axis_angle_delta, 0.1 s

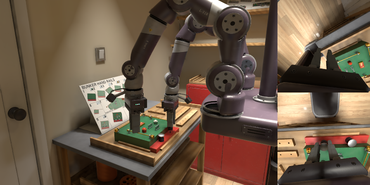R 330 -25 95, 0 -1 -100, -14 99 -1, 29. L 345 273 180, 0 0 -100, 76 -64 0, 22. Base. Camera -60 855 494, 53 -81 -24, -84 -55 -3

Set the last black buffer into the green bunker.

right position: 0.0 0.1 -0.3; rotation: 0.90 -0.44 0.05 0.3; gripper: 0.0
left position: 0.1 0.0 0.0
base: 0.0 0.0 0.0
